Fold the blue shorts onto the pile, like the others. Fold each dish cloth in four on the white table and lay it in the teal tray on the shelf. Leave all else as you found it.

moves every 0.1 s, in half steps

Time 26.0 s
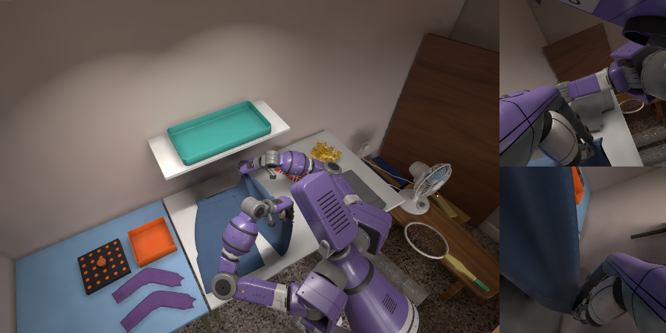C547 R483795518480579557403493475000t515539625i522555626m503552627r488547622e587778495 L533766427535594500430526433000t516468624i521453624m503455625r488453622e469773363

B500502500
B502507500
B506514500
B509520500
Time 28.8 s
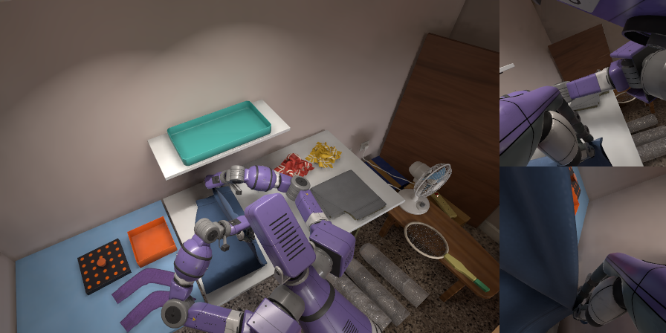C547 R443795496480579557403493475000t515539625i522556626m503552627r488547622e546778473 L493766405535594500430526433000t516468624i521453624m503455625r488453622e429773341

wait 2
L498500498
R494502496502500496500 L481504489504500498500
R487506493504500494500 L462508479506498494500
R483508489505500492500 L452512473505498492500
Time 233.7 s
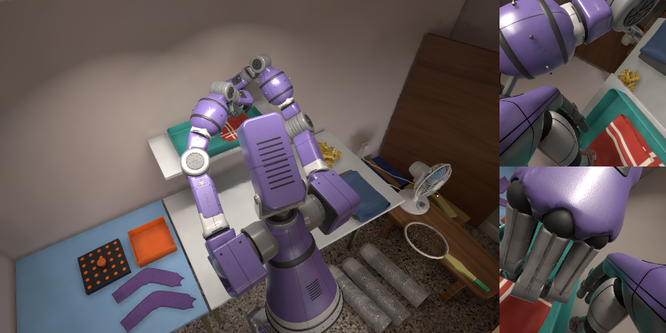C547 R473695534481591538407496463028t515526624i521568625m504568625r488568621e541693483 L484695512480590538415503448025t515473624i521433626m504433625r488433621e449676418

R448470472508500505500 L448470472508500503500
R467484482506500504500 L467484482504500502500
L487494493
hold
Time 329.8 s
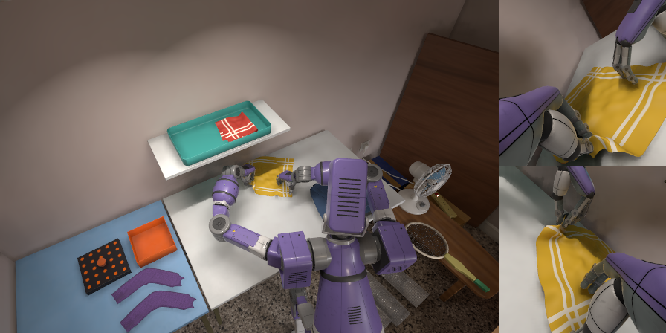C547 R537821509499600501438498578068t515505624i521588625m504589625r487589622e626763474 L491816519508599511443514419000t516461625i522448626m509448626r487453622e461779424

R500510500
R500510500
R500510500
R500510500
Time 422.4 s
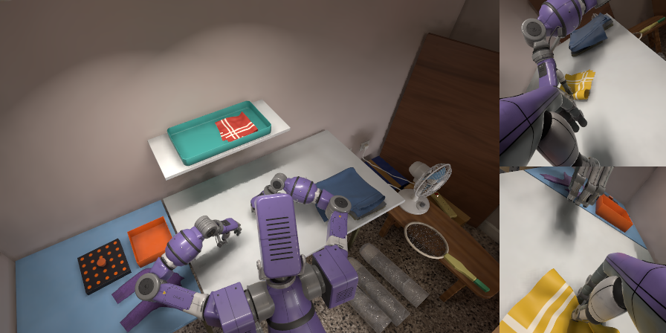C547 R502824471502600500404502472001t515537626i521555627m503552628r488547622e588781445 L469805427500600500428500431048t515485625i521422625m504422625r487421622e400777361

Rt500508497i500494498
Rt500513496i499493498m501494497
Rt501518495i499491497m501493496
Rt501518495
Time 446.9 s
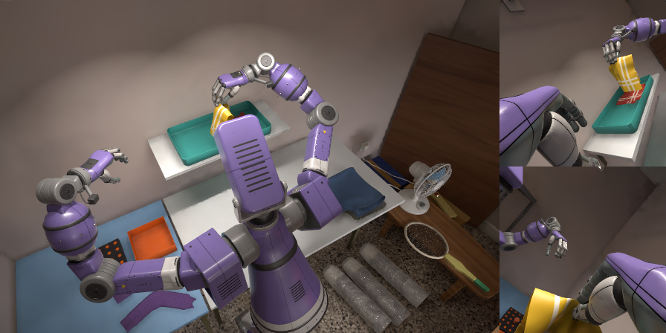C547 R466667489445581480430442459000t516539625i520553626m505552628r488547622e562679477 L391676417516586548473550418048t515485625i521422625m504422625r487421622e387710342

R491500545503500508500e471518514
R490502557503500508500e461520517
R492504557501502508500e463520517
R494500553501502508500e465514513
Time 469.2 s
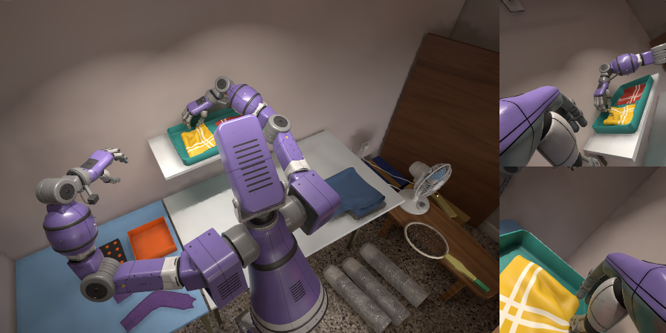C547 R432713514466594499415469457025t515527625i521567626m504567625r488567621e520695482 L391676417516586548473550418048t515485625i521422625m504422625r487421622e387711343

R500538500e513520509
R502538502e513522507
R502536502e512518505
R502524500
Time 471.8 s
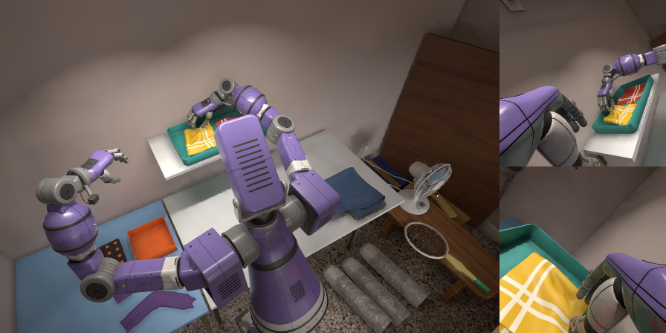C547 R437716516467594499415470457026t515526624i521567626m504567625r488567621e524697483 L391676417516586548473550418048t515485625i521422625m504422625r487421622e387711343

R495466490502500496500
R497466488502500496500
R495470488502502496500
R497482492
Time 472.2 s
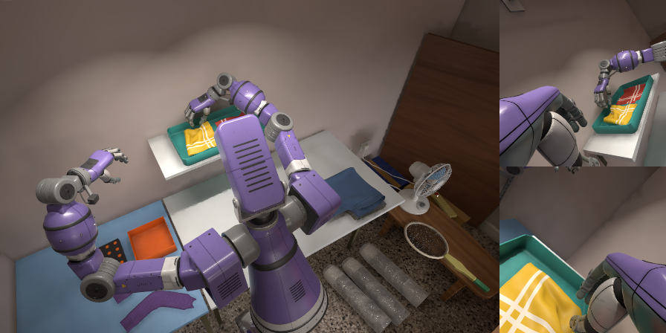C547 R436708513470595501414473457025t515527624i521567626m504567625r488567621e522692482 L391676417516586548473550418048t515485625i521422625m504422625r487421622e387711343

hold
hold
R500500500
R502494498t500497500i500503500m500503500r500503500 Lt500502500i500497500m500497500r500497500
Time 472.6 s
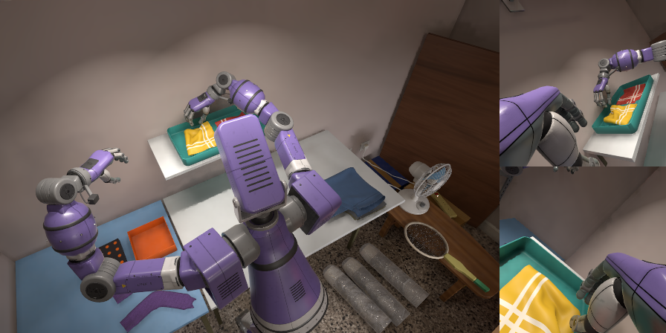C547 R436708513470595501414473457025t515527624i521567626m504567625r488567621e522692481 L391676417516586548473550418048t515485625i521422625m504422625r487421622e387711343

R510466493502502498500t500491500i500508500m500508500r500509500 L502500494t500508500i500492500m500492500r500492500
R521438486502504498500t500486500i500513500m500513500r500512500e518462497 L505500490t500513500i500486500m500487500r500487500
R529428480t500483500i500517500m500516500r500517500e532462494 L507500487t500517500i500483500m500483500r500483500
R536434477500506500500t500482500i500518500m500518500r500516500e542466499 L507500489t500518499i500486500m500482500r500483500
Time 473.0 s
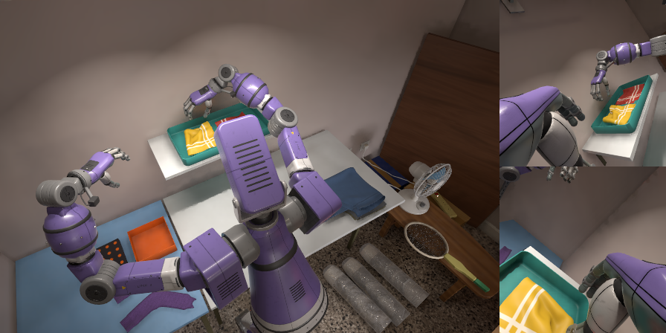C547 R439698511471596502413474458050t515515624i521580626m504580625r488580622e526686481 L391676415516586548473550418073t515497625i521408626m504409626r487408622e387711341

R544442475500514500500t500481500i500518500m500518500r500518500 L505498492t500515498i500486498m500484499r500486499
R550452470500518502500t500483500i500516500m500518500r500518500 L505500492r500491499
R558460464500520504500t500485498i500511499m500515500r500516500 L505500490i500494499m500496500
R563460459500520506500i500508498 L505500490r500498500
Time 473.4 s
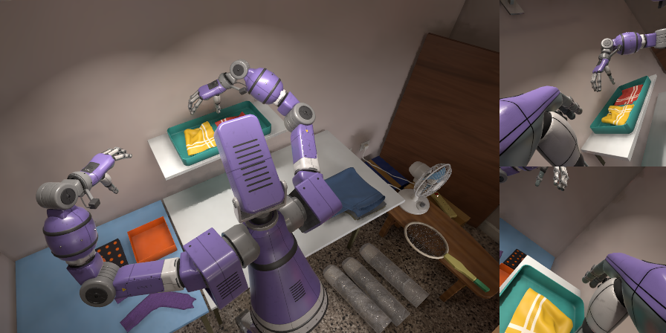C547 R449687505470595506409474469094t515492624i521601626m504602625r488603622e541682481 L393676413516586548473550418096t515511623i521394624m504394625r487394621e387711339

R569466457500520504500 L505500490
R571472457500520504500e591496485 L505500492
R567482459500520504500e589498480 L505500492
R565486461500518504500t500499500 L503500492e501498488
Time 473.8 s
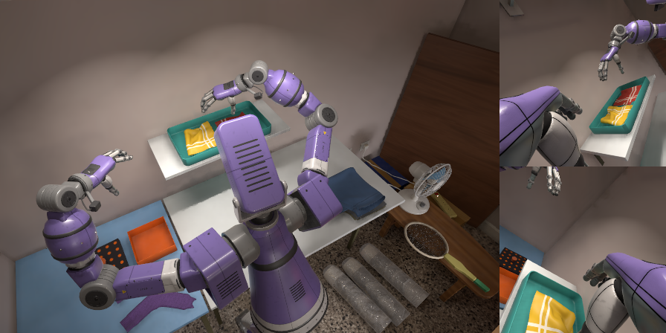C547 R466681495468594513406470485096t515488623i521605624m504606625r488607622e561682479 L394676411516586548473550418096t515512623i521394624m504394626r487393621e387711338

R567492461498518504500 L503500492
R569488461498518504500 L505498492
R571492463500518504500 L505500492
R571494463500518504500 L503500492
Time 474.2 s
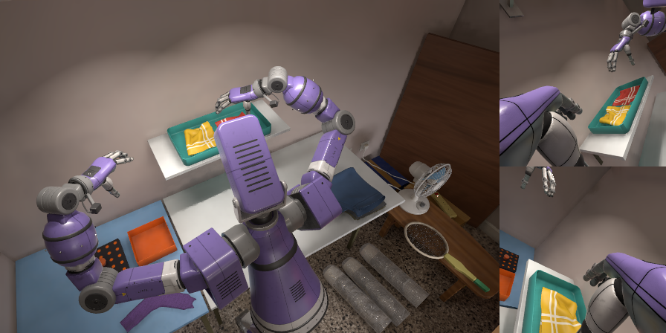C547 R479679488467593517406467496096t515488623i521605624m504606625r488607622e576685474 L395676410516586548473550418096t515512623i521394624m504394626r487393621e388711335

R571496463500518504500 L503500492
R568498465500518502500 L503500492
R544498477500512502500 L504500494
hold
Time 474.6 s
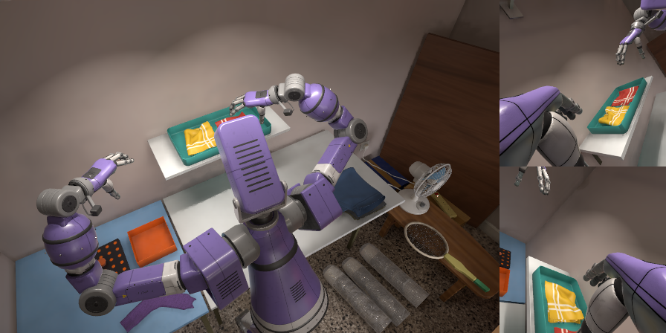C547 R492678481466592521407464507096t515488623i521605624m504606625r488607622e587690468 L396675408516586548473550418096t515512623i521394624m504394626r487393621e388711334

hold
hold
hold
hold
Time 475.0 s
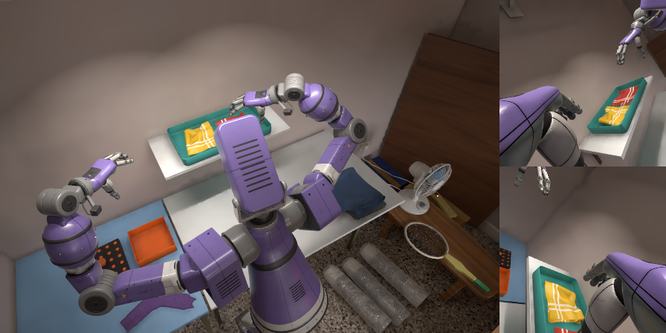C547 R492678482467592521407464507096t515488623i521605624m504606625r488607622e587690468 L395676408516586548473550418096t515512623i521394624m504394626r487393621e388711334

hold
hold
hold
hold
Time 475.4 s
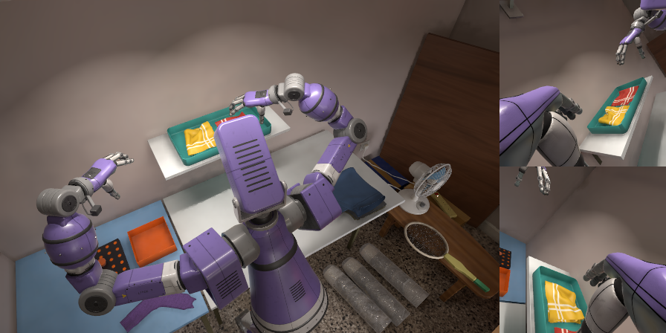C547 R492678482467592521407465507096t515488623i521605624m504606625r488607622e587689468 L395676408516586548473550418096t515512623i521394624m504394626r487393621e388711334

hold
hold
hold
hold
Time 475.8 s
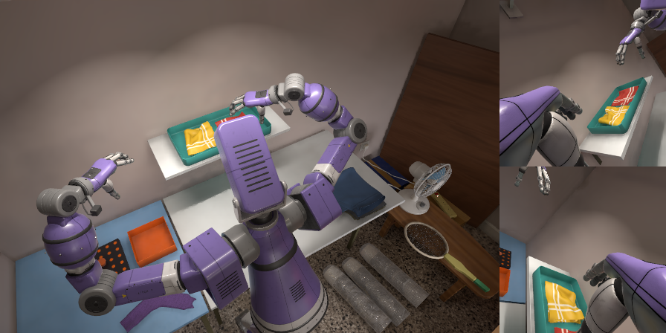C547 R492678482467592521407465507096t515488623i521605624m504606625r488607622e587689468 L395676408516586548473550418096t515512623i521394624m504394626r487393621e388711334

done
